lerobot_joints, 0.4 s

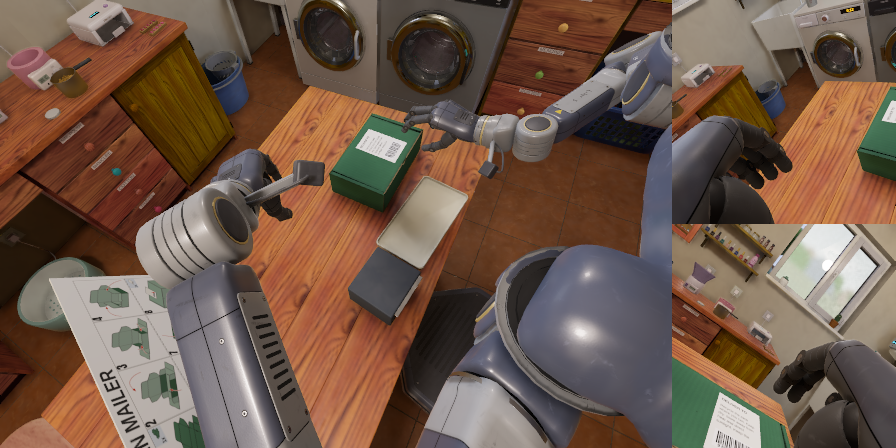R joints 76 61 -134 134 -39 -64 90, 425 -137 984, 64 9 -76, 76 11 65, 52, tips 15 13 125, 24 80 126, 6 81 125, -10 40 66, -21 39 59. L joints 84 101 -73 106 122 -55 -2, 451 234 1155, 4 -31 -95, -87 45 -18, 49, tips 15 -15 124, 21 -79 125, 4 -81 125, -12 -79 122, -28 -80 109. Torso joints 595. Base. Camera 171 362 1550, 39 -31 -87, -75 -65 -10
{"right_j1.pos": 75.9, "right_j2.pos": 60.6, "right_j3.pos": -133.8, "right_j4.pos": 134.2, "right_j5.pos": -39.2, "right_j6.pos": -64.2, "right_j7.pos": 89.6, "right_grip.pos": 55, "right_thumb_x.pos": 14.7, "right_thumb_y.pos": 12.9, "right_thumb_z.pos": 124.5, "right_index_x.pos": 23.9, "right_index_y.pos": 79.9, "right_index_z.pos": 125.6, "right_middle_x.pos": 6.4, "right_middle_y.pos": 80.7, "right_middle_z.pos": 125.4, "right_ring_x.pos": -9.9, "right_ring_y.pos": 40.0, "right_ring_z.pos": 65.9, "right_little_x.pos": -21.0, "right_little_y.pos": 38.9, "right_little_z.pos": 59.5, "left_j1.pos": 83.9, "left_j2.pos": 101.4, "left_j3.pos": -73.5, "left_j4.pos": 106.0, "left_j5.pos": 122.2, "left_j6.pos": -55.3, "left_j7.pos": -1.7, "left_grip.pos": 51, "left_thumb_x.pos": 15.3, "left_thumb_y.pos": -15.5, "left_thumb_z.pos": 124.1, "left_index_x.pos": 21.0, "left_index_y.pos": -78.6, "left_index_z.pos": 125.2, "left_middle_x.pos": 3.6, "left_middle_y.pos": -80.5, "left_middle_z.pos": 124.9, "left_ring_x.pos": -12.1, "left_ring_y.pos": -78.7, "left_ring_z.pos": 121.9, "left_little_x.pos": -27.5, "left_little_y.pos": -80.3, "left_little_z.pos": 109.4, "t1.pos": 595.0, "forward.pos": 0.0, "left.pos": 0.0, "turn_left.pos": 0.0}

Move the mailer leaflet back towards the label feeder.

{"right_j1.pos": 75.9, "right_j2.pos": 60.5, "right_j3.pos": -133.9, "right_j4.pos": 134.1, "right_j5.pos": -39.4, "right_j6.pos": -64.2, "right_j7.pos": 89.7, "right_grip.pos": 55, "right_thumb_x.pos": 15.3, "right_thumb_y.pos": 13.8, "right_thumb_z.pos": 124.4, "right_index_x.pos": 23.8, "right_index_y.pos": 80.0, "right_index_z.pos": 125.6, "right_middle_x.pos": 6.4, "right_middle_y.pos": 81.3, "right_middle_z.pos": 125.7, "right_ring_x.pos": -10.0, "right_ring_y.pos": 39.9, "right_ring_z.pos": 65.7, "right_little_x.pos": -20.7, "right_little_y.pos": 38.8, "right_little_z.pos": 59.5, "left_j1.pos": 90.8, "left_j2.pos": 102.6, "left_j3.pos": -74.4, "left_j4.pos": 103.2, "left_j5.pos": 123.2, "left_j6.pos": -54.6, "left_j7.pos": 7.3, "left_grip.pos": 48, "left_thumb_x.pos": 15.2, "left_thumb_y.pos": -16.0, "left_thumb_z.pos": 124.2, "left_index_x.pos": 21.0, "left_index_y.pos": -78.0, "left_index_z.pos": 125.3, "left_middle_x.pos": 3.8, "left_middle_y.pos": -77.6, "left_middle_z.pos": 124.9, "left_ring_x.pos": -12.2, "left_ring_y.pos": -77.8, "left_ring_z.pos": 121.8, "left_little_x.pos": -27.6, "left_little_y.pos": -80.8, "left_little_z.pos": 109.3, "t1.pos": 595.7, "forward.pos": 0.0, "left.pos": -0.1, "turn_left.pos": 0.0}
